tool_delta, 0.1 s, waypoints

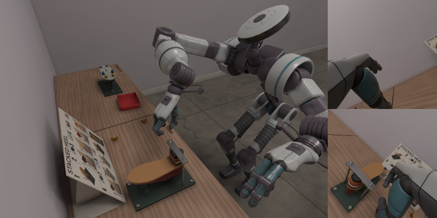R -7 569 674, -2 100 -1, -72 -2 -70, 19, tips 24 31 133, 25 85 135, 9 55 92. L 232 481 316, -50 78 -37, 63 62 46, 119, tips 21 14 152, 30 -130 154, 6 -130 154. Base. Camera 761, -2 56 83, 100 3 0

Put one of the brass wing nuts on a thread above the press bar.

R408465540501500448500t500500500i500500500m500500500 L499500500500500500500t500500500i500500500m500500500 B500499500
